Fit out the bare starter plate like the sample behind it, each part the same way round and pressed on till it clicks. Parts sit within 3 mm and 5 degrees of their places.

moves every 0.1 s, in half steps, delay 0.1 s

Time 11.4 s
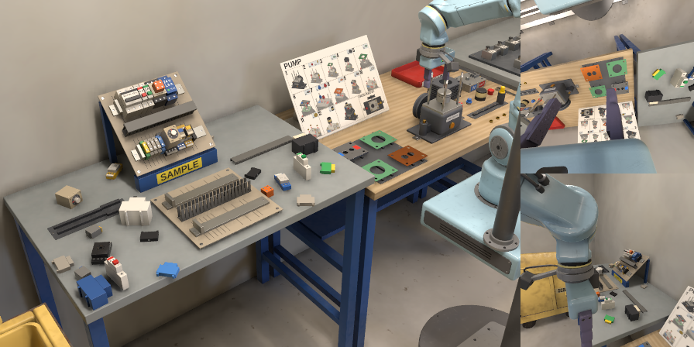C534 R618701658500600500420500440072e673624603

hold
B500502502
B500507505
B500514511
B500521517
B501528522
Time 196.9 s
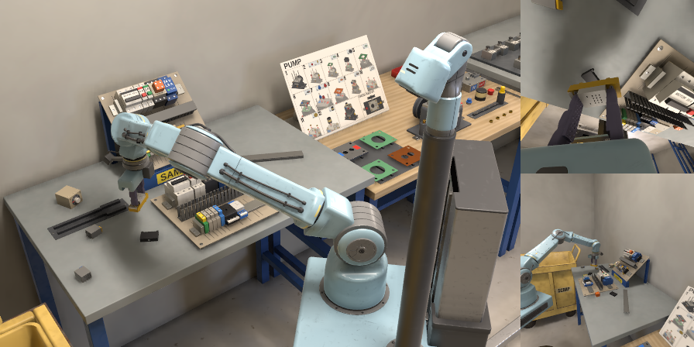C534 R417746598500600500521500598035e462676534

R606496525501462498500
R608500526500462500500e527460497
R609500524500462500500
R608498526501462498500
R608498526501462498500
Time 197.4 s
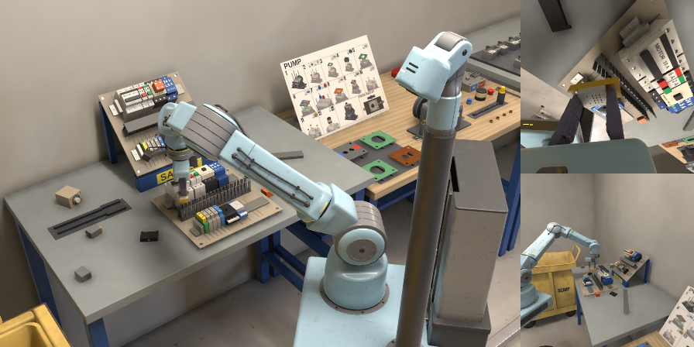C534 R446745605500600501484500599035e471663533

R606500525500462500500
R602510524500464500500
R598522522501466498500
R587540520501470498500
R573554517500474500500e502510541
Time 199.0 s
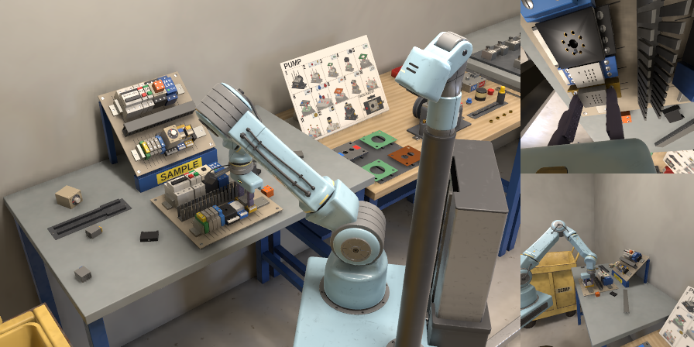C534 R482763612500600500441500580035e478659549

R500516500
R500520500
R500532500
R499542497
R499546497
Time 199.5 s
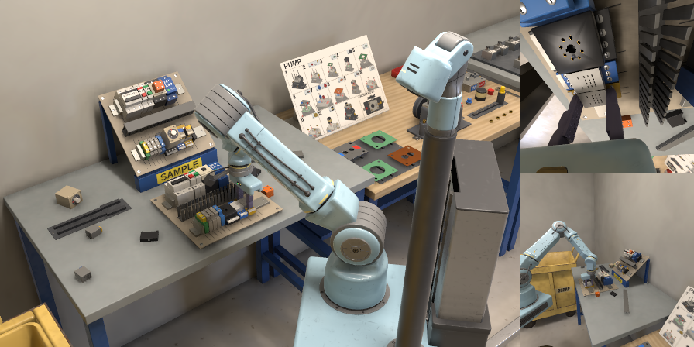C534 R482764612501600499441501581035e477660551

R499542497
R501524498
R501504498
R501500498
hold
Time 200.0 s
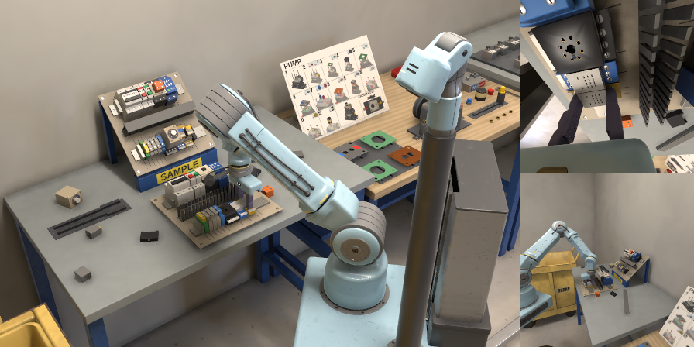C534 R482764612501600499441501581035e477660550

hold
R501498498
R501496498
hold
hold
R501496498501498503511
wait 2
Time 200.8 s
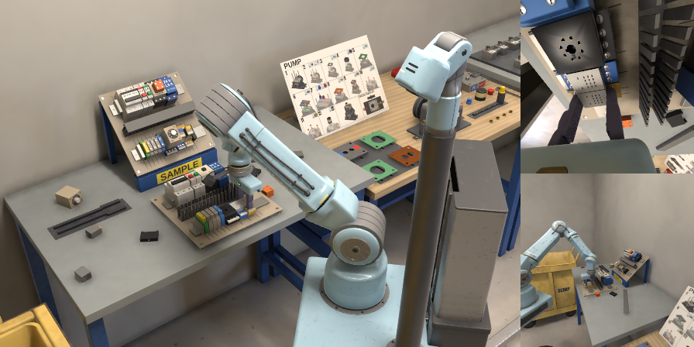C534 R482764612501600499441501581035e477660550

hold
R500486500
R500470504
R502462511
R508470518
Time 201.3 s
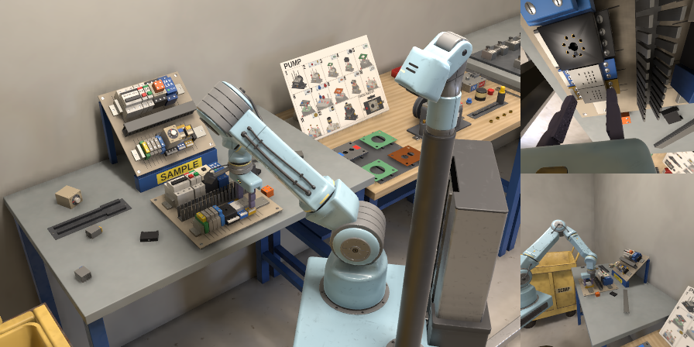C534 R482761613500600500440500580046e479658549

R517478523
R523486530500498500500
R529494537501498498492
R534500541501498498500
R531504537
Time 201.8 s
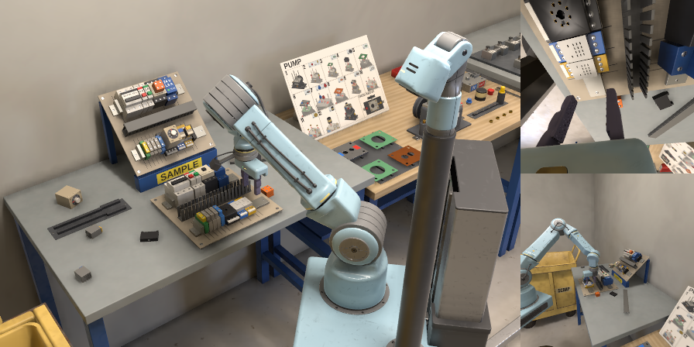C534 R487756620500600500439500580045e482656554

R523506530e499514525
R521516529503498499500
R528530538
R531540542500498500500
R526544533500498500500
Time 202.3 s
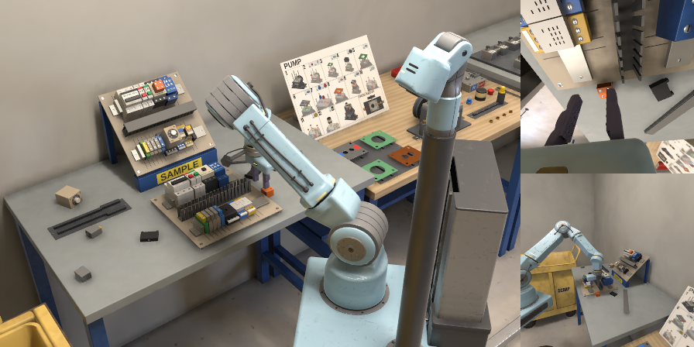C534 R494759630501600501438500579038e482661563

R518534520
hold
R501502503
hold
hold
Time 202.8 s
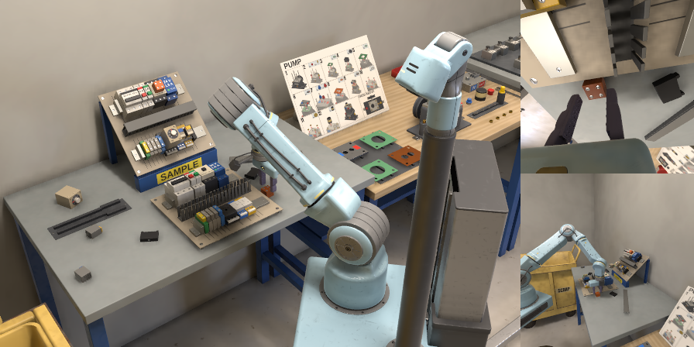C534 R498766635501600501437500578038e482666570

R500510500
R502522501
R501532503
R501532503
R503518499
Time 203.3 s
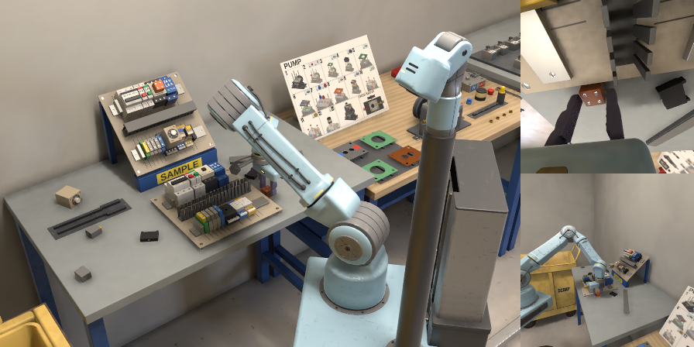C534 R498771635501600501437500578038e482668572

R504506495
hold
hold
R500500500501500498462
hold
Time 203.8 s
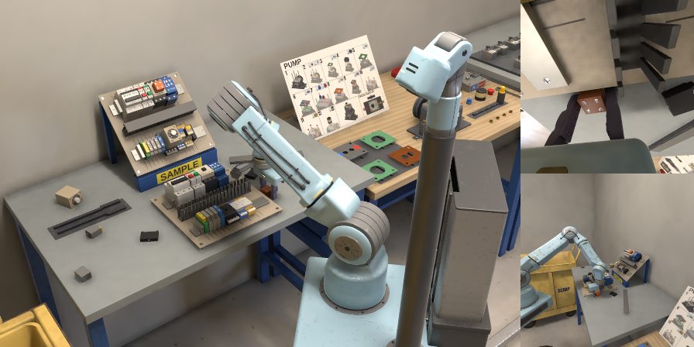C534 R499773635501600501437500578038e481669573

hold
hold
hold
hold
R498496499
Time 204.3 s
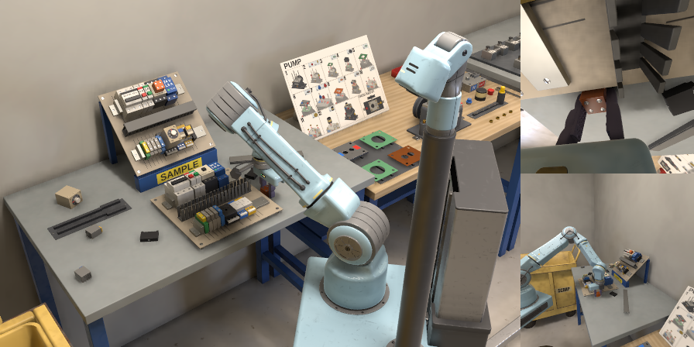C534 R499773635502600501437500578027e481669573

R496478499
R491454501
R475434503
R456424505499502502500
R440424507
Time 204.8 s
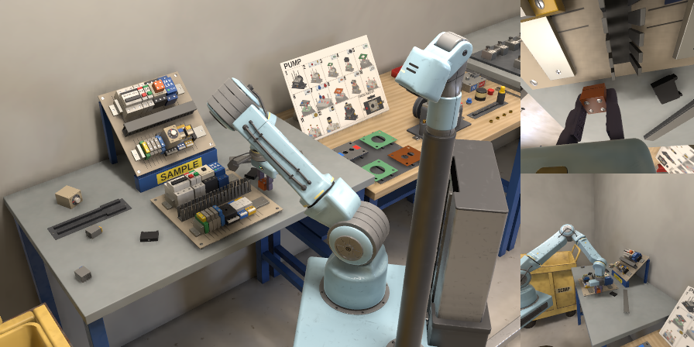C534 R496764635502600501437500578027e482665569

R429430507500502500500
R420442508500502500500
R413452510500502500500e483508483
R410462511499502502500e479516492
R412474512499502502500
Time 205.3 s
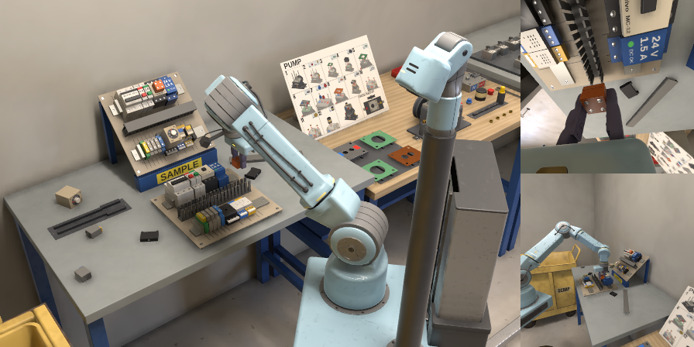C534 R476746637502600501439500580027e480662561

R417492511500502500500
R422510509500502500500
R442526506
R467532502
R485522501
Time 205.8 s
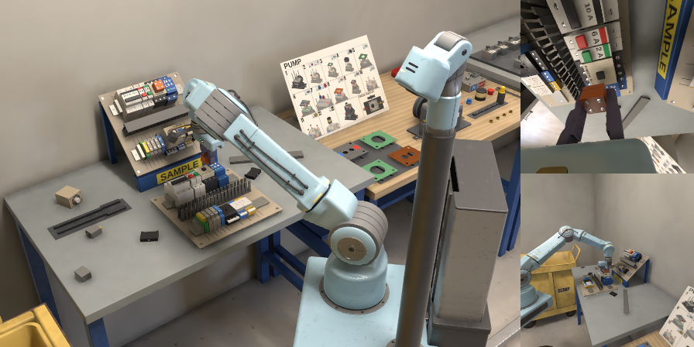C534 R455745639501600501441500581027e475669563

hold
R501500498500502500500
hold
R500502500500500500500
hold
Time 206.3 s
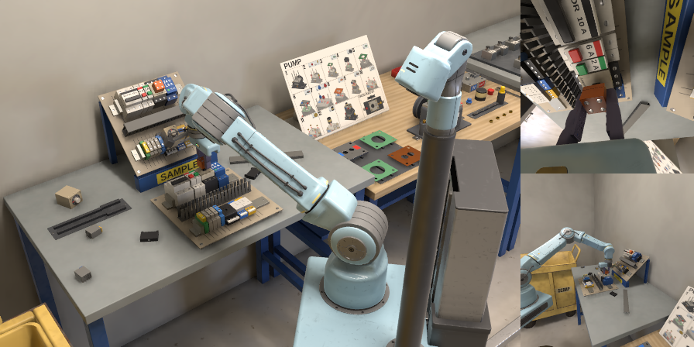C534 R453748639501600501441500581027e474671563

hold
R497502497
R496506494500502500500
R496510494
R498514499
R500518500
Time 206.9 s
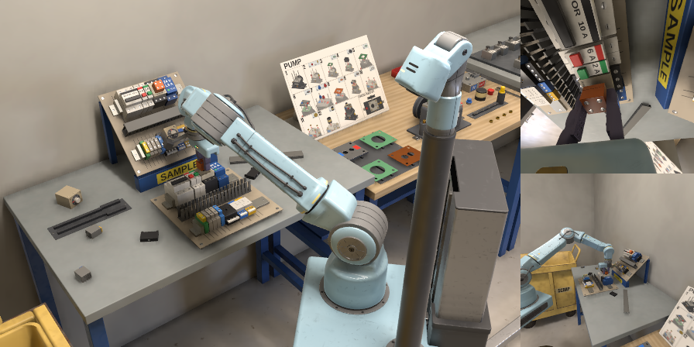C534 R452750638501600501442500581027e473672563

R500522500
R500534500
R499544502
R499546502
R499544502
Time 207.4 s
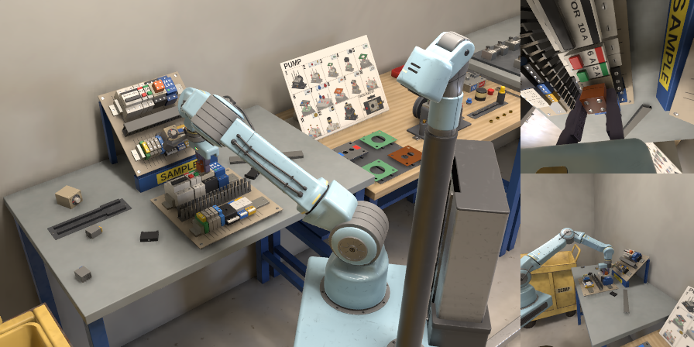C534 R452751638501600501442500581027e472673563

R499526502
R501508503
R501504503
hold
hold
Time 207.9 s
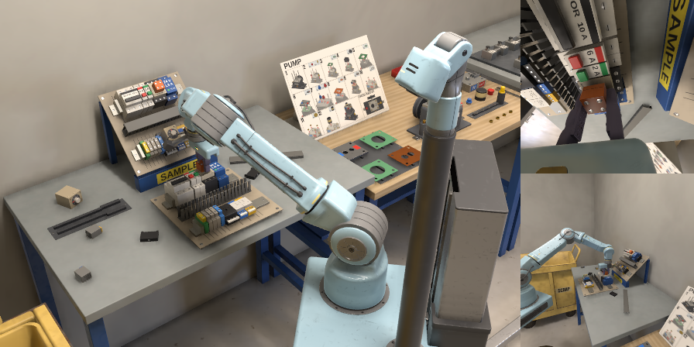C534 R452751638501600501442500581027e473672563

R505494504501498498500
R508486507501498496500
R506486507
hold
hold
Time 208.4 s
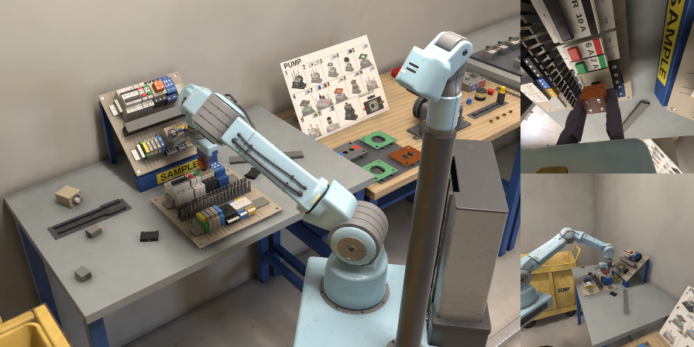C534 R454749639503600502441500581027e473672563

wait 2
R500504496503498499500
R500508494
R500510496
R502510501
R503506503
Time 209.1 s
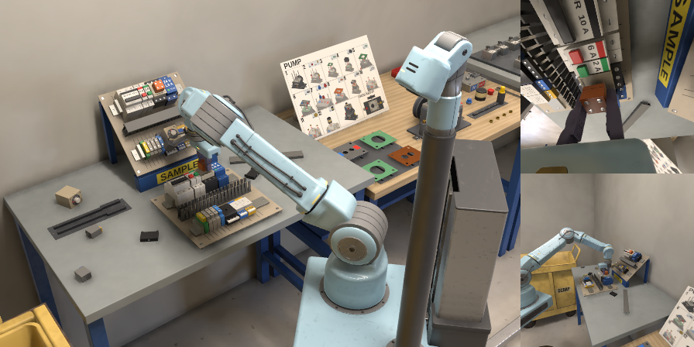C534 R453750638503600503441500580027e473672562

R505502504
R498502499
R489502494
R494502498
R507502505
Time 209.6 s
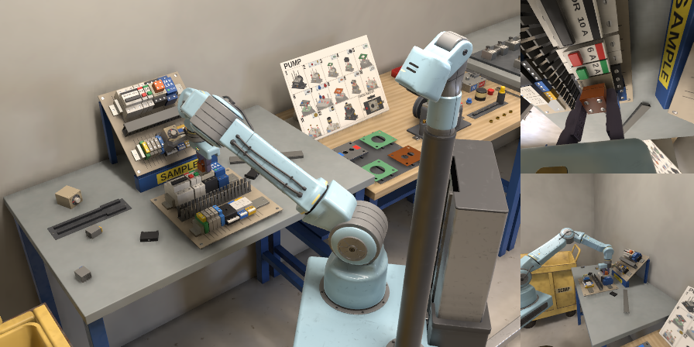C534 R453751638503600503441500580027e472672562

R503500503
R496502499
R499502502
R507500505
R501498503
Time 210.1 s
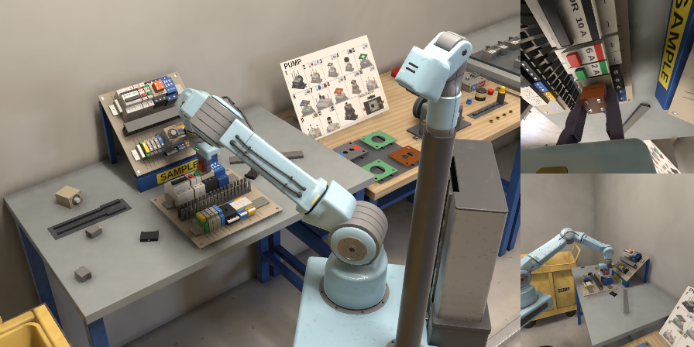C534 R453751638503600503441500580027e472673562

R496500499
R499500502
R506500507
R501500503
R496500499
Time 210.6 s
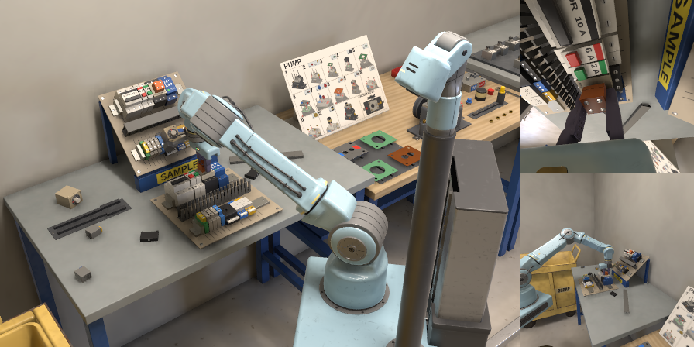C534 R453751638503600502441500581027e472673563

R499500502
R506500507
R505502504
R502504501
R500506500
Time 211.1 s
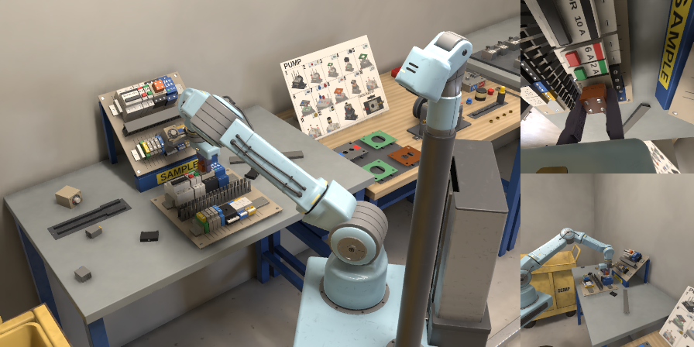C534 R453751638503600502441500581027e473673563

hold
hold
R498508499499500502500
R494516498497502503500
R494528498
R496538499
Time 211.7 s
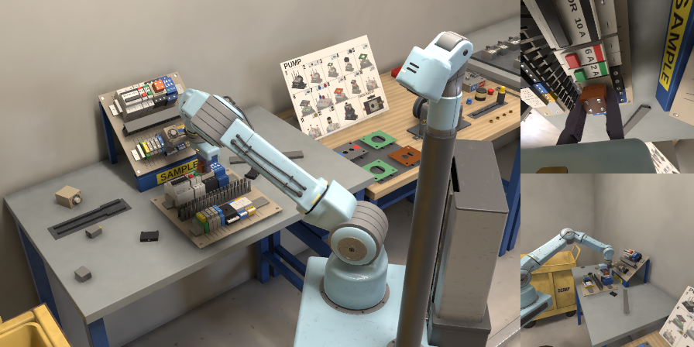C534 R453752638502600501441500581027e473673563

R496540499
R496534499
R496516499
R496500499
R496496499
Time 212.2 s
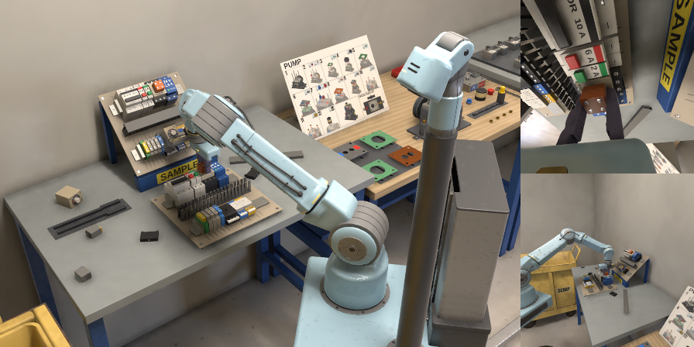C534 R453752638502600501441500581027e473673564

R496494499
hold
hold
R496494499499500502511
hold
hold
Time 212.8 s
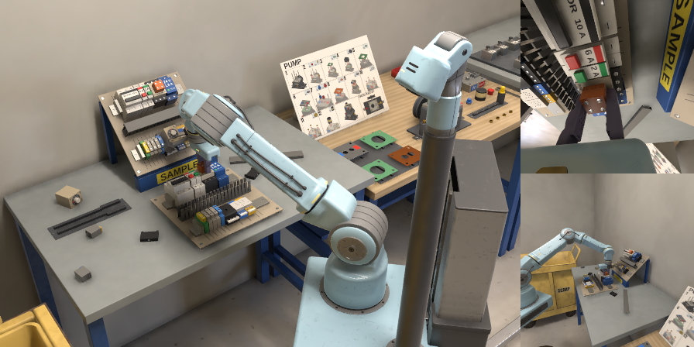C534 R453752638501600501441500581030e473673563

R500500500
R499490502
R495468502500498500500
R485460488504492500500
R471468463511480500500
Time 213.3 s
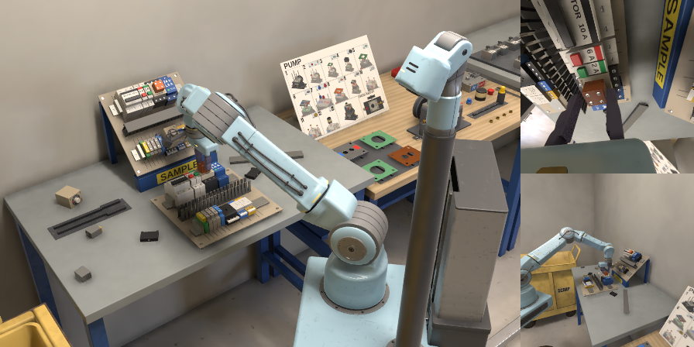C534 R452747638501600502440499580038e474671563

R457480443515470499500
R453488437518468498500e481486416
R455496438519470496500
R454502436519468494500
R455508438519468494524
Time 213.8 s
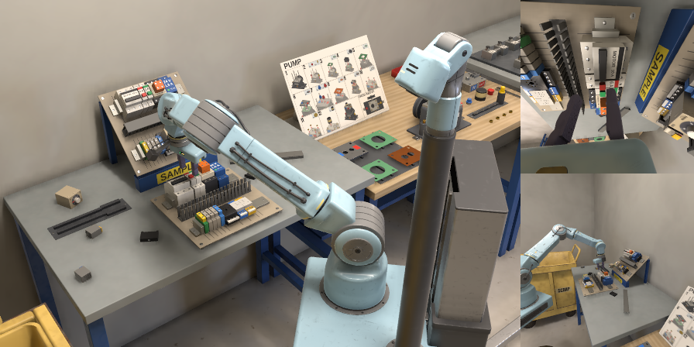C534 R440743623500599517421490560038e471666545

R455516438519470494500
R455522438517470494500
R453524437518470492500
R454522440519470490500
R453522437519470490500
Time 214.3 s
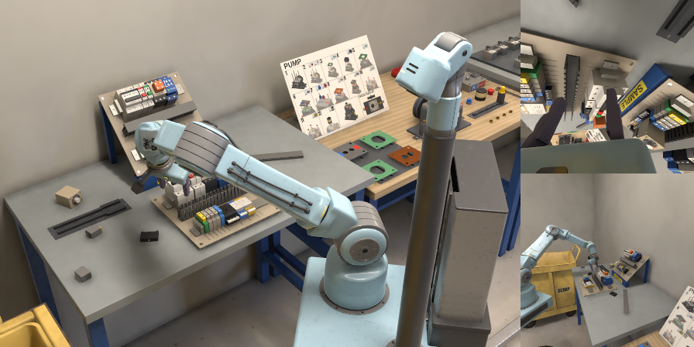C534 R428748605499594534406487532062e467668524

R453528437517470489500
R455536438518472487500
R457546443518474487500
R462554447517476489500
R469554458514480490500
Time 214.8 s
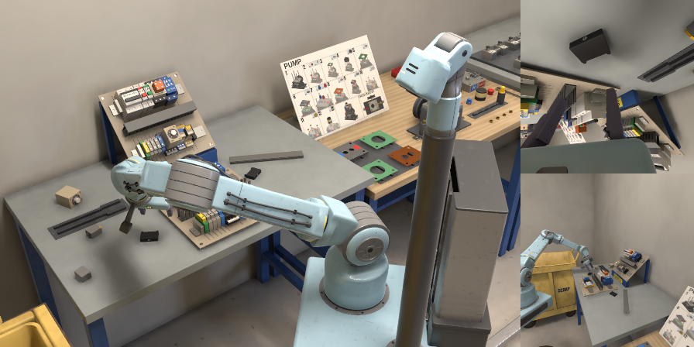C534 R416757589498587549400495504062e463678506

R478548468510486491500
R484534479507492494500
R493516491503496499500
hold
hold
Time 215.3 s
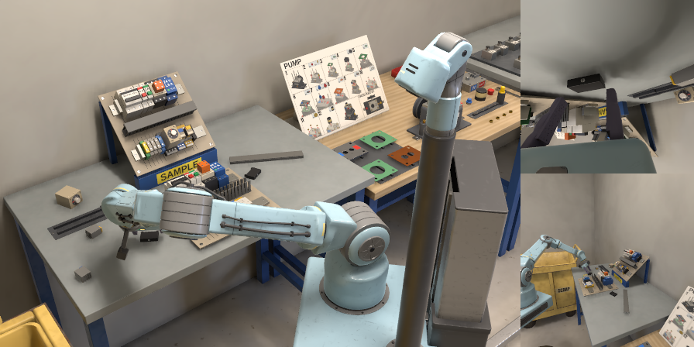C534 R411766582497584555400500494062e460688498

hold
R499510502
R499520504
R498526506
R500526506
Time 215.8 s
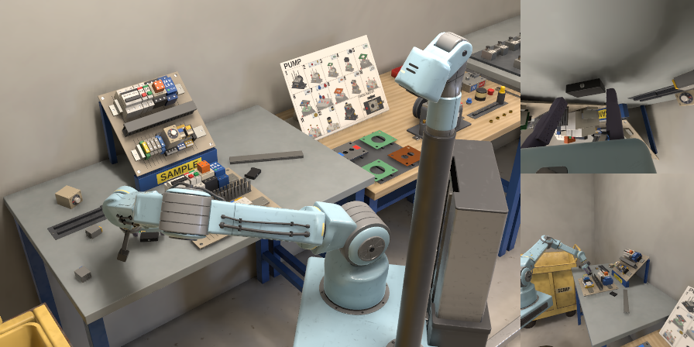C534 R411769583497584554400500494062e459689498

R502516505
R506504502
R504502500
hold
hold
R502502501500500500460
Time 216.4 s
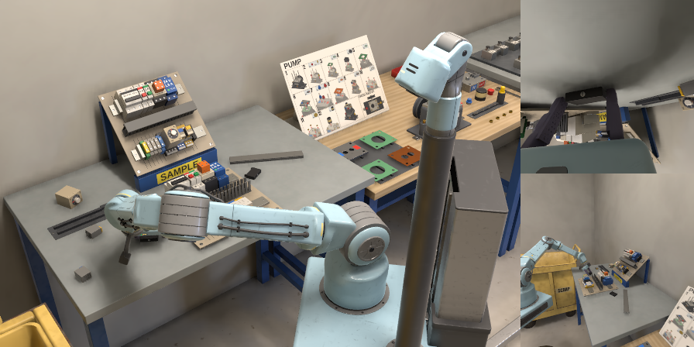C534 R411772584497584554400500494061e458691499

R502502501500500500460
R500502500500500500460
R500502500500500500460
R500502500500500500490
R500502500500500500490
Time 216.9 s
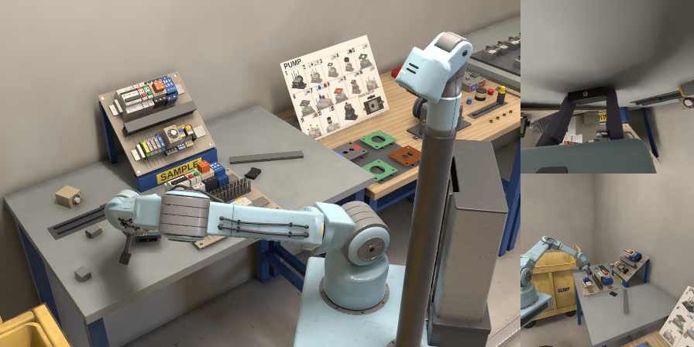C534 R412772584497584555400500494047e458691499

R500502500500500500490
hold
R500488500
R502462501497500501500
R506432502497502503500
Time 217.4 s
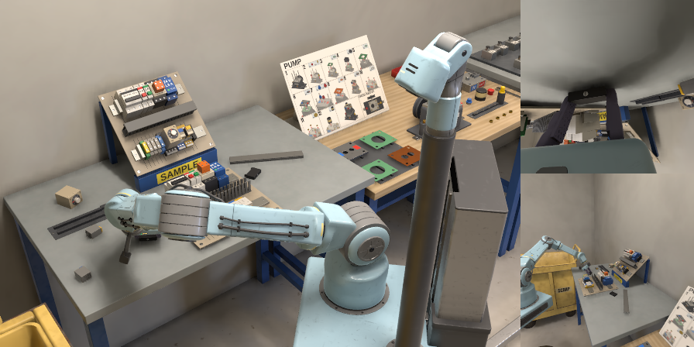C534 R412770584497584554400501494046e459690499

R511410506496502505500
R518406509490504509500
R533414515484508515500
R544440519480510518500
R548466520477512521500
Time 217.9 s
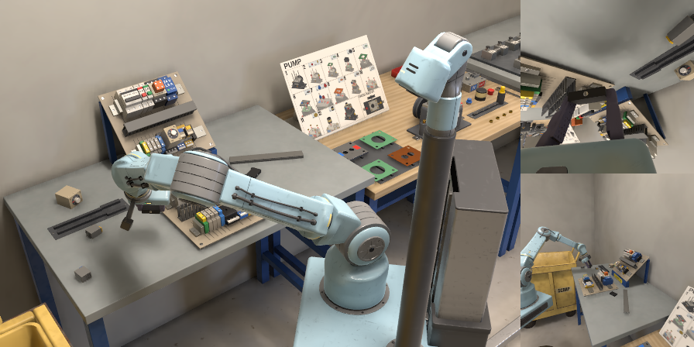C534 R417747586492588546400491499046e467671503

R550486521474514522500
R552498522474514522500
R552502522474514522500e542448569
R550504521473514520500
R550504521473512520500
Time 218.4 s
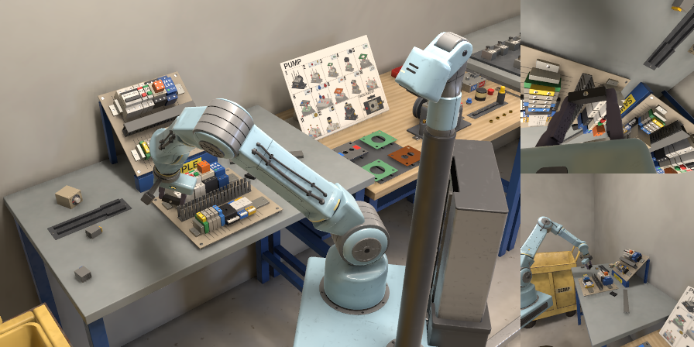C534 R431745593477594526405472517046e479653519

R552504522471512519500
R554502522471514519500
R551502524472514517500
R550502521471512515500
R551504524468512516500
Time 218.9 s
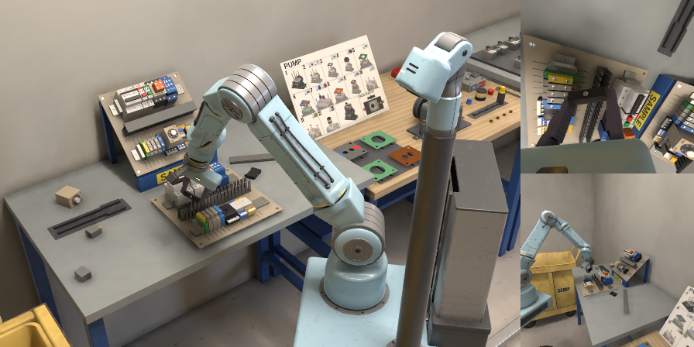C534 R445746599463593505414464537046e491644540

R551502524470512517500
R551500524469514514500
R552502522469512514500
R552504522469512514500
R553502524468512511500
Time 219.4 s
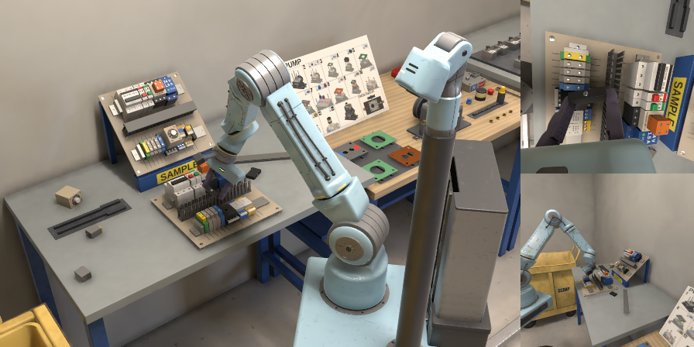C534 R460747605450585484425467557046e499644557

R551502524466510511500
R553506524466510511500
R553508524468510511500
R553516524466510511500
R553526524467510509500
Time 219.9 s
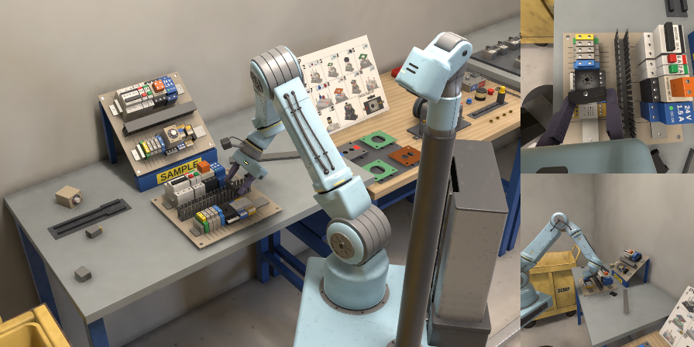C534 R474749612440572465435480573046e506649574

R553538524467508509500
R551548524467508509500
R536554518473506505500
R519552507484504503500
R504538500493502502500
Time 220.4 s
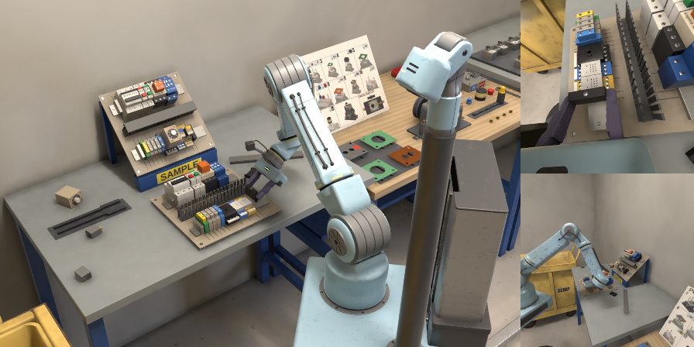C534 R486761617433556451441499581046e514663595

R501520498
R500504500
hold
hold
R493498495499498502500
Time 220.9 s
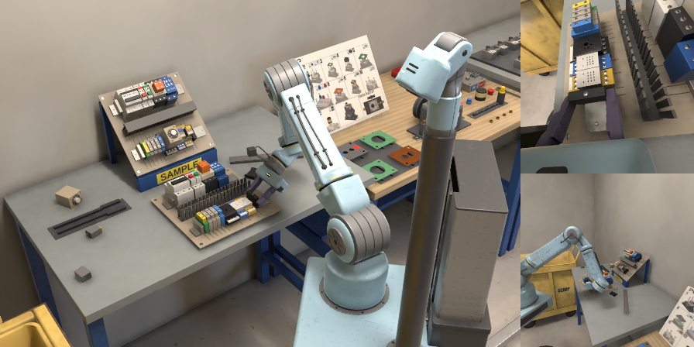C534 R487764617432554451441500581046e514667599

R488496493497498503500
R491502495
R496510499499500502500
R498514499
R496516499
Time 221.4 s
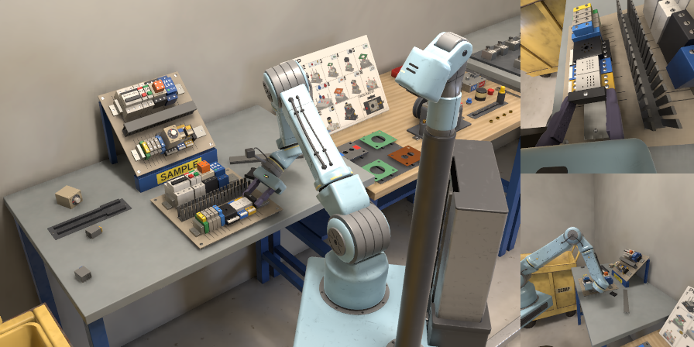C534 R485765616432552449441501580046e513668599

R494524498
R493526497
R491526496
R493524497
R496512500
